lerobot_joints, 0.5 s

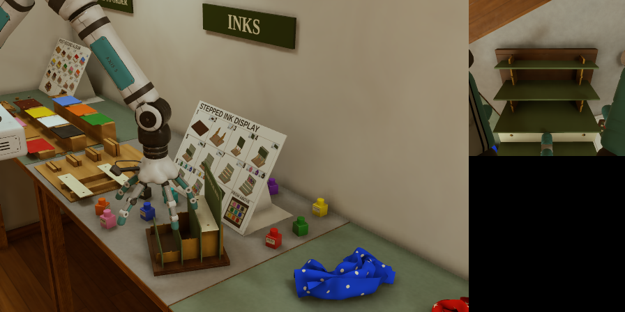R joints 46 35 111 0 33 -62, 401 -354 987, 0 0 -100, 96 26 0, 158, tips 0 -119 127, 111 -36 130, 53 73 146, -52 72 146, -85 -28 146. Torso joints 823. Base. Camera -112 -1412 1617, 53 75 -38, 82 -57 0
{"j1.pos": 46.2, "j2.pos": 35.3, "j3.pos": 111.3, "j4.pos": 0.4, "j5.pos": 33.3, "j6.pos": -61.9, "grip.pos": 100, "thumb_x.pos": 0.0, "thumb_y.pos": -118.5, "thumb_z.pos": 126.9, "index_x.pos": 110.7, "index_y.pos": -36.1, "index_z.pos": 129.9, "middle_x.pos": 53.3, "middle_y.pos": 73.1, "middle_z.pos": 146.5, "ring_x.pos": -52.4, "ring_y.pos": 72.1, "ring_z.pos": 146.4, "little_x.pos": -85.4, "little_y.pos": -28.3, "little_z.pos": 146.5, "t1.pos": 822.7, "forward.pos": 0.0, "left.pos": 0.0, "turn_left.pos": 0.0}

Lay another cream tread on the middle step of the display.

{"j1.pos": 46.2, "j2.pos": 33.6, "j3.pos": 111.5, "j4.pos": 0.4, "j5.pos": 34.8, "j6.pos": -61.8, "grip.pos": 100, "thumb_x.pos": 0.0, "thumb_y.pos": -118.5, "thumb_z.pos": 127.0, "index_x.pos": 111.2, "index_y.pos": -36.6, "index_z.pos": 129.2, "middle_x.pos": 52.5, "middle_y.pos": 72.6, "middle_z.pos": 146.5, "ring_x.pos": -52.4, "ring_y.pos": 72.3, "ring_z.pos": 146.3, "little_x.pos": -85.1, "little_y.pos": -27.7, "little_z.pos": 146.9, "t1.pos": 822.7, "forward.pos": 0.0, "left.pos": 0.1, "turn_left.pos": 0.0}
